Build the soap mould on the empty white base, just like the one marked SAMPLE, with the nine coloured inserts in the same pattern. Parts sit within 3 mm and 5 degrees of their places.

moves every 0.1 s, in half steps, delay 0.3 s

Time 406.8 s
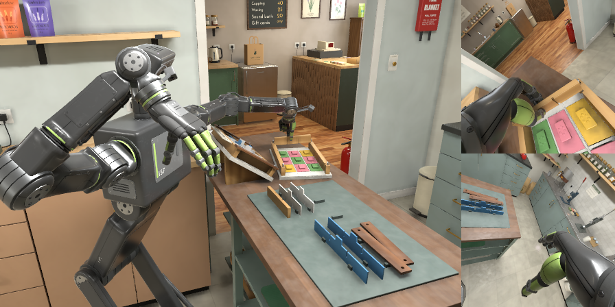C521 R477571422501600501591500459096t515488623i521606624m504606625r487607622l472604602e402567398 L572649685507600501503501400006t515464624i523442625m507443625r490457556l478459551e494594643

L501502498
hold
hold
hold
Lt503479492i499509496m498512494
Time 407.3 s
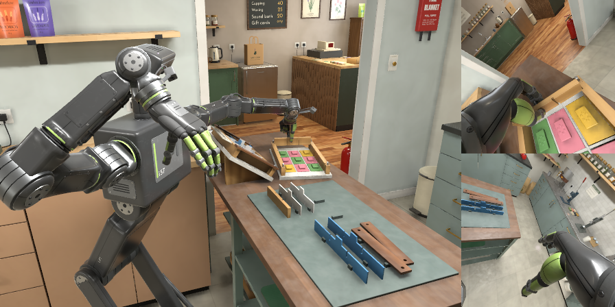C521 R478571422500600501591500459096t515488623i521606624m504606625r487607622l472604602e402567398 L572650685502600501503500400006t515464624i523442625m507443625r490457556l478459551e497595641

hold
L497496501
hold
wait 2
L496506499
L497518501500502500500
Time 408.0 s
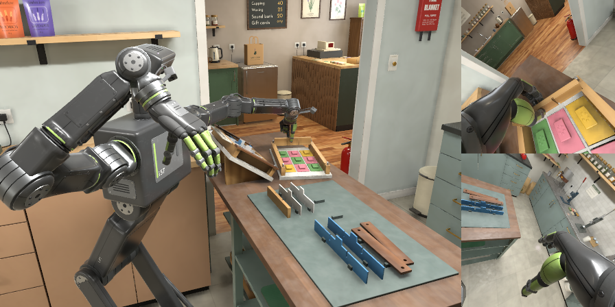C521 R477571422501600501591500459096t515488623i521606624m504606625r487607622l472604602e402567398 L572650685502600501503501400006t516464624i524442625m506443625r490457556l478459551e497595641

L497524501
L497524501
L497518501
L498512499
L498504499
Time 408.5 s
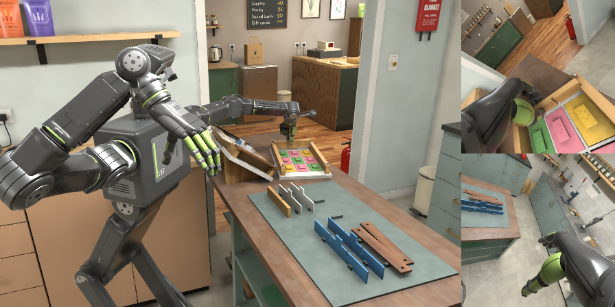C521 R477571422501600501591500459096t515488623i521606624m504606625r487607622l472604602e402567398 L572656685502600500502500400006t516464624i524443625m505443625r490457556l478459551e497596641

hold
hold
L497498501t501489497i499504499m500506498
Lt500501500i500501500m500501500
Lt500502500i500498500m500498500
Lt500503500i500496500m500496500
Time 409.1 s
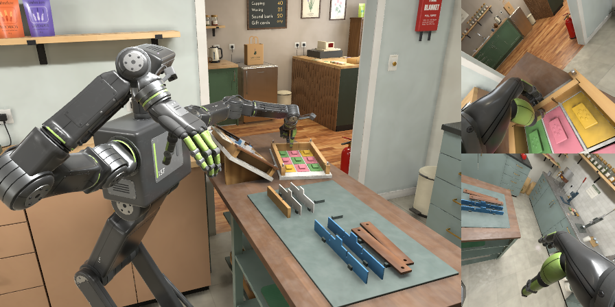C521 R477571422501600501591500459096t515488623i521606624m504606625r487607622l472604602e402567398 L572658685502600500502500400007t515465625i524442625m506443625r490457556l478459551e498596641

Lt500507500i500491500m500491500r500501502l500501501
Lt500507499i500493500r500502506l501502505
Lt500505500r500501505l500501504
L498496496t500501500l500501502
Lm501499500r500500502l500501504
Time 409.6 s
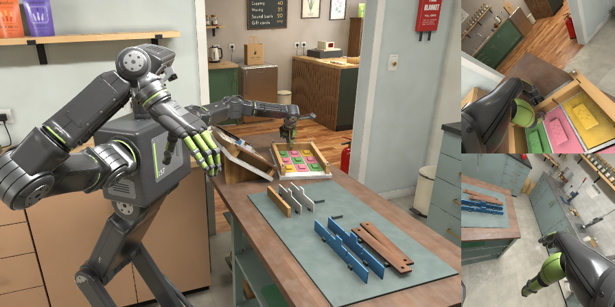C521 R478571423501600501591500459096t515488623i521606624m504606625r487607622l472604602e402567398 L572658686502600500502500400023t515472624i524435625m506435625r490459558l478460553e498596641

Lr500500502l501501504
Lr500500502l501500504
Lr500500502
Lr500500502
L498490499i499499500r500500502
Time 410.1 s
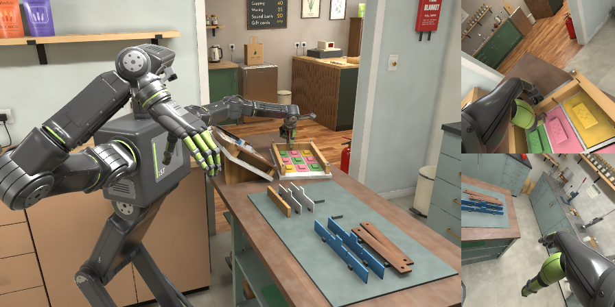C521 R477571422501600501591500459096t515488623i521606624m504606625r487607622l472604602e402567398 L572658685502600500502500400025t515474624i524434625m507433625r490459563l479461559e498596641

L498476499
L499456490500502500500r500501501
L503436473500506500500
L510434449500510500500
L518446423500516500500
L521464403500520500500
